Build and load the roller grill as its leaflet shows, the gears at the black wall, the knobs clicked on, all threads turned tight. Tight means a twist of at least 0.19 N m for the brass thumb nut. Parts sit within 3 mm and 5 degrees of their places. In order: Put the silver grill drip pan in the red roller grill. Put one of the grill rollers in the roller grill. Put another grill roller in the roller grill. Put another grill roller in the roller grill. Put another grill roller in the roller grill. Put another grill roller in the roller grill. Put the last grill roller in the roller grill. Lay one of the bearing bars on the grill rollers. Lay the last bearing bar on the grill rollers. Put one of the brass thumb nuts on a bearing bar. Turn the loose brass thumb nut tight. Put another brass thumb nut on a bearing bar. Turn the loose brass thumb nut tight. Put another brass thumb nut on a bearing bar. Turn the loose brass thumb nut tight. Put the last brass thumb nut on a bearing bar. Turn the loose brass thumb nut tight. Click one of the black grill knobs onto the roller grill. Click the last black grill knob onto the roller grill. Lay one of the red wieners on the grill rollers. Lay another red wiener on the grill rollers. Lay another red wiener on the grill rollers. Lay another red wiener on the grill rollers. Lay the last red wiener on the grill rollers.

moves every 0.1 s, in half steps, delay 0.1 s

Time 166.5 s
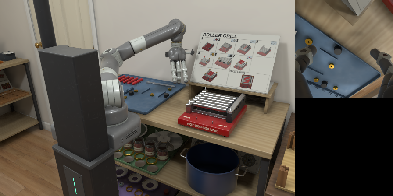C523 R537624612500600498500498400120t500427676i530625657m500571678r470625657e449587586

R431528599500532500500e475514499
R433528598500532500500e484514499
R431528600502532502500e487520499
R433530600502532502500e496518499
R433530598502532500500e507522503
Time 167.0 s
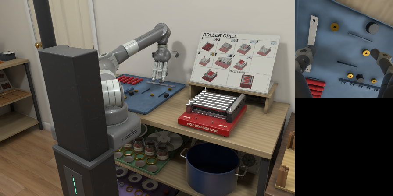C523 R518632640500600497469497405120t500427676i530625657m500571678r470625657e443592586

R438528593502530500500e517520503
R444524583502526502500e525514503
R457518566504520501500
R473514545504514501500
R485508526502508502500
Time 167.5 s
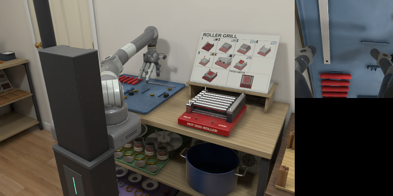C523 R503639663500600497446497416120t500427676i530625657m500571678r470625657e448596587

R496502509
hold
hold
R502500500502500500500
hold
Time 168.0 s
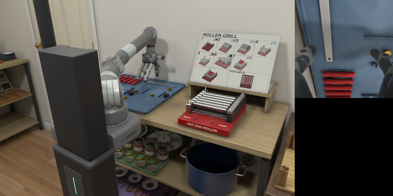C523 R502639665499600498444498417120t500427676i530625657m500571678r470625657e450597587

hold
R502514502
R503532503
R502542502
R500542500
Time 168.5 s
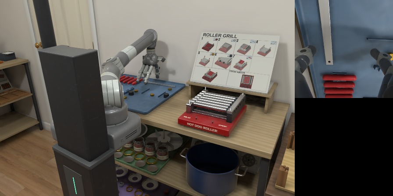C523 R502644665499600498444498417120t500427676i530625657m500571678r470625657e450599587

R497534495
R494522491
R491508486
R488502482
R488500480
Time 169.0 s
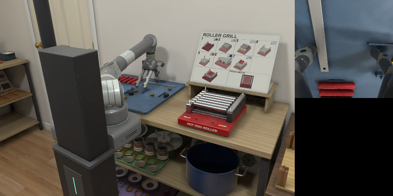C523 R501650663499600499444498417120t500427676i530625657m500571678r470625657e445605587

R487500478e472510496
R487498478e474510495
R487500478t500501500
R490500480
R490500482
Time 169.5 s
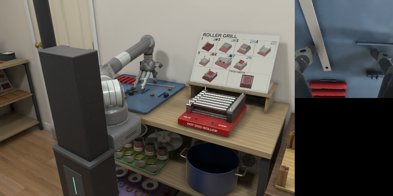C523 R497650657499600499444499417120t500427676i530625657m500571678r470625657e437607585

R494500489
hold
R505498503
R505490505t500500501
R503474503
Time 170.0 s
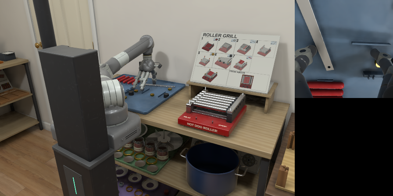C523 R497649656499600498444498417120t500428676i530625657m500571678r470625657e435606585

R500458502
R500452500
R500456500
R500474500
Rt500500499
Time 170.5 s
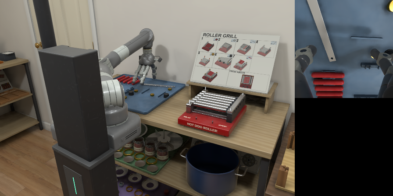C523 R496639656499600499444498417120t500427676i530625657m500571678r470625657e435599585

hold
R500500500
hold
Re496486499
Re491462498
Re486452493
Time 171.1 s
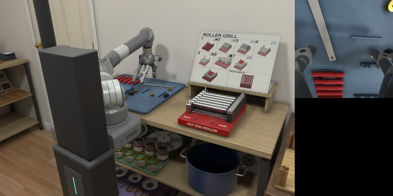C523 R497639656499600498444498417120t500428676i530625657m500571678r470625657e435597585

Re491452494
Re492452491
Re496450493
Re498450490
Re502448489
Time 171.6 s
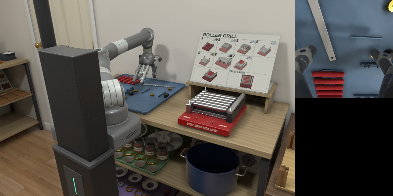C523 R497639656499600498444498417120t500428676i530625657m500571678r470625657e433583583

Re506448489
Re510450490
Re512452489
Re516454488
Re520454488
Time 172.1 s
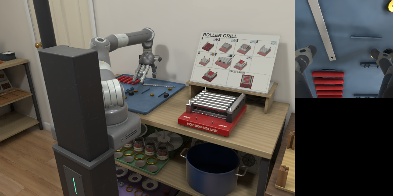C523 R496639656499600498444498417120t500428675i530625657m500571678r470625657e436567580

Re522456487
Re524458487
Re526462488
Re528464488
Re530466487
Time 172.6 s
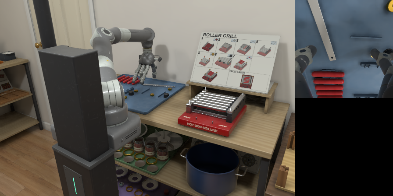C523 R496639656499600498444498417120t500428675i530625657m500571678r470625657e442558577

Re532466487
Re534468487
Re534474489
Re534476489
Re534478489
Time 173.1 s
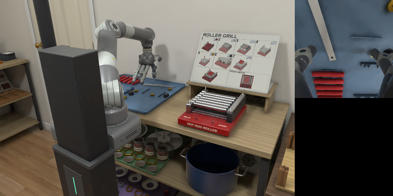C523 R496639656499600498444498417120t500428675i530625657m500571678r470625657e450549573

Re536480488
Re536482488
Re537484490
Re539488490
Re539490490
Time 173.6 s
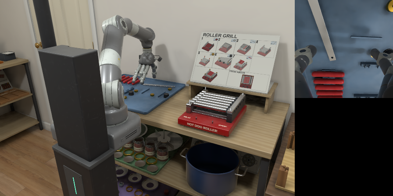C523 R496639656499600498444498417120t500428675i530625657m500571678r470625657e460544570

Re533492491
hold
hold
hold
R504502501t500506500m500494500
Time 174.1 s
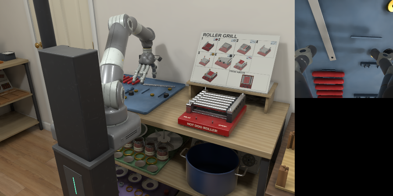C523 R496639656499600498444498417120t500428675i530625657m500571678r470625657e466542568

R508502500500498500500t500512500m500488500
R511502502500496502500m500488500e497508507
R513502503500494502500t500509500m500488500e496512509
R516504507498494500500m500488500e504516509
R520504508498492500500t500504500m500488499
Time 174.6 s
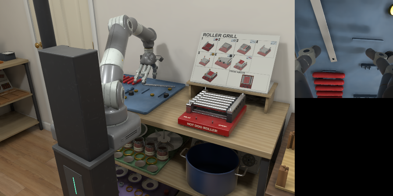C523 R499640657498600498446498416097t500438676i530625657m500558678r470625657e466544569

R522506508500490500500t500506500m500488494
R526506507500490500500t500508500m500488488
R528506508498490500500t500509500m500487483
R531508510498488502500t500510498m500489488
R529508510500488500500t500512491m500489494
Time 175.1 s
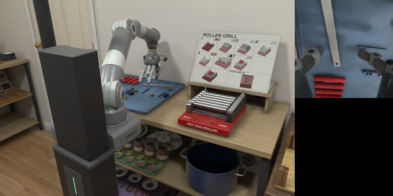C523 R505641659498600497454496411069t500446676i530625657m500538667r470625657e471549572

R526506509500490500500t500512486m500490498
R522506508500492500500t500512484m500494499
R520506506500494500500t500511489m500494500
R515504505500494500500t500508494
R513502503500494500500t500506499
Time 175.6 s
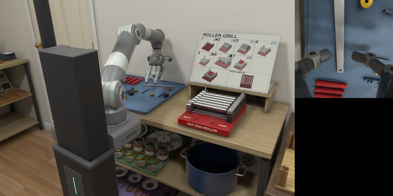C523 R512643661498600496462495407037t500465659i530625657m500525660r470625657e476556574

R511502504t500505501m500499500
R507502503500498500500t500505501
Rt500503500m500499499
Rt500505499i500497502m500494498r500497503
Rt500501500i500499500m500499499r500500501
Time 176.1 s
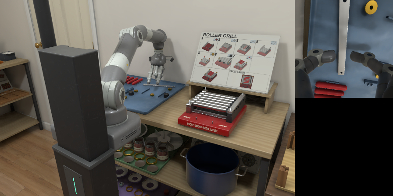C523 R514644662498600495466495406027t500472658i530625657m500522660r470625657e477558575

Rt500503499i500497503m500495498r500496503
R500502500t500501501i500502498m500503501r500501499
R500514500t500501500r500502498
R500530500r500503497
R500538500i500505496r500505496
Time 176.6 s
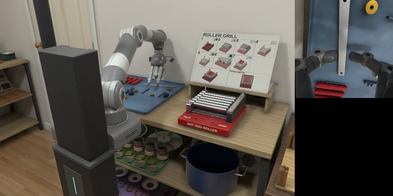C523 R514645662498600496466495406023t500475658i530622659m500521659r470621660e477559575

R500536500i500505496
R500532500
R500526500
R500514500r500502498
hold
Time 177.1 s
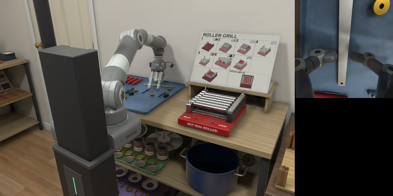C523 R514654662498600495466495406024t500475657i530625657m500522660r470624658e478562577

hold
hold
Rt500504500m500496500r500502498
Rt500505500m500495500
Rm500495500
Rt500504500m500495500
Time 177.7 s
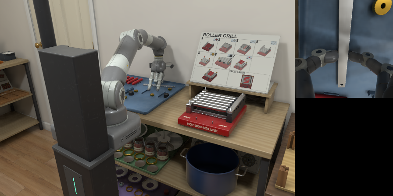C523 R514655662498600496466495406016t500479657i530625657m500518660r470622659e478562577

Rm500495500
Rt500503500m500495500
Rt500504497i500498502m500490495r500501499
Rt500511493i500495505m500481488r500498502
Rt500516490i500492506m500473481r500494505
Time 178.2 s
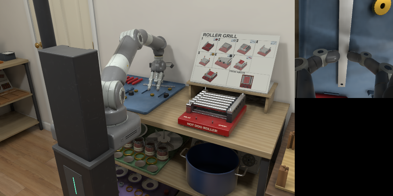C523 R514654662498600496466495406013t500480658i530624657m500516661r470621660e478562577

Rt500516490i500492507r500492506
Rt500518490i500492506m500471481r500491506
Rt500518489i500492506r500494504
Ri500492506r500498501
R502500500
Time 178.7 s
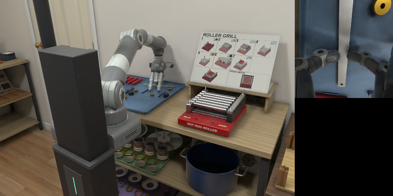C523 R514654662498600496466495406013t500480658i530609670m500516661r470606672e478562577

R502488500
R502474498
R501458485
R501450467
R504444440
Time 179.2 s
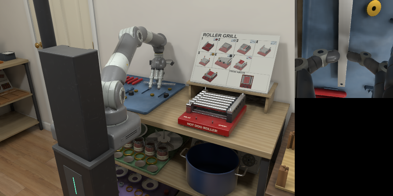C523 R515648660498600496466495406013t500480659i530609670m500516661r470603673e477558575

R504442415i500499500r500505497
R507440396
R509440390
R512442385496496501500i500495503
R516446384496492501500i500493504
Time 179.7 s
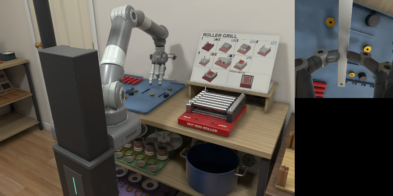C523 R516632634499600497466496406013t500480659i530607670m500515661r470607671e472532558

R526454384498484500500
R537458386498474500500
R550466387498464500500i500497501m500472481
R561472391498456500500
R572480397498446500500i500497501
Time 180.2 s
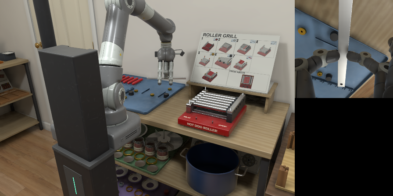C523 R525621603500600497490497401013t500480659i530599675m500515661r470608670e471514534

R577486402498438500500i500496501
R581494409500434500500
R583498419500432502500
R583504421500432502500
R584510423500432500500
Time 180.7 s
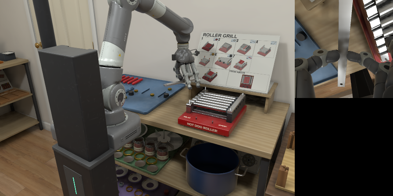C523 R546619577501600498549498413013t500480659i530595676m500515661r470608670e476510521

R573516429500440500500
R557520443500452500500
R537526463500468500500
R521526481500484500500
R507518492500494498500
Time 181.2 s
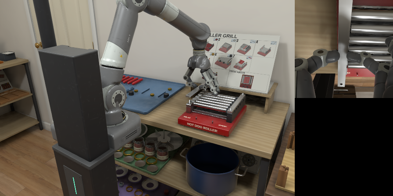C523 R562626562500600499583499444013t500480659i530595676m500515661r470608670e485512518

R502506498
hold
hold
R500506500
R498512500
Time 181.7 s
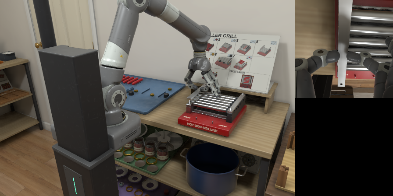C523 R562627561501600499583498444013t500480659i530595676m500515661r470608670e485512518

R498516500
R500516500
R500518500
R500520500
R500514500
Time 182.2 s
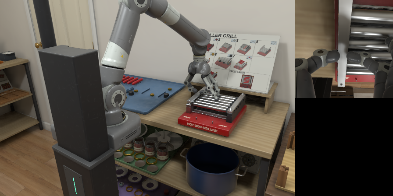C523 R562632561501600499583498444013t500480659i530595676m500515661r470608670e486513520

hold
R500502500500500502500
hold
R500502500t500515491m500478487
Rt500505497i500499500m500492496
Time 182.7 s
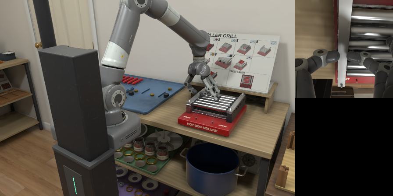C523 R561632561502600499582498443013t500480659i530596675m500515661r470608670e487513520

Rt500499500i500499500m500501500
Rt500498500i500500501m500502500
Rt500496500i500500501m500504500
Rt500495500m500505500
Rt500494500i500509495m500507500r500508494
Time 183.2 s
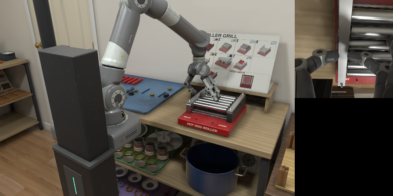C523 R561633561502600499582498443017t500477659i530597675m500518661r470608670e487513520

Rt500497499i500522486m500505499r500507495
Ri500524484r500513490
Ri500518488
R500496500i500509493r500509492
R500486500i500504497r500505495
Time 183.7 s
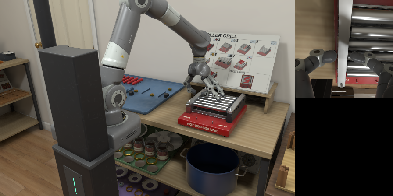C523 R561633561501600499583498444026t500474658i530622659m500523660r470620661e487513520

R498472498i500502498r500504496
R489454494t500501500r500503497
R480440492r500503497
R471436488
R468442486r500506495
